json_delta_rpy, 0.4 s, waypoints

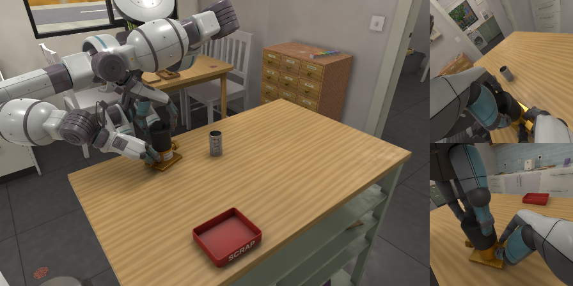R 568 -296 896, -13 63 -76, 98 20 0, 5, tips 22 42 153, 23 79 155, 9 55 78. L 560 -248 987, 1 0 -100, -31 -95 0, 59, tips 21 -18 153, 30 -99 155, 5 -97 154. Camera 1337 -715 1463, -63 58 -52, 69 72 -3

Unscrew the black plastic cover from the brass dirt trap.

{"right": {"position": {"x": -0.5, "y": 0.1, "z": 0.4}, "rotation": {"roll": 0.0, "pitch": 0.2, "yaw": 0.1}, "grip": 0.00, "thumb": {"thumb_x": 6.2, "thumb_y": 34.0, "thumb_z": -15.1}, "index": {"index_x": 6.7, "index_y": -36.3, "index_z": -16.0}, "middle": {"middle_x": 0.0, "middle_y": 0.1, "middle_z": 0.0}}, "left": {"position": {"x": -2.5, "y": 2.0, "z": 0.1}, "rotation": {"roll": 0.0, "pitch": 0.6, "yaw": -0.1}, "grip": 0.52, "thumb": {"thumb_x": 0.0, "thumb_y": 1.0, "thumb_z": 0.0}, "index": {"index_x": -0.2, "index_y": -1.2, "index_z": 0.1}, "middle": {"middle_x": -0.1, "middle_y": -1.1, "middle_z": 0.1}}}
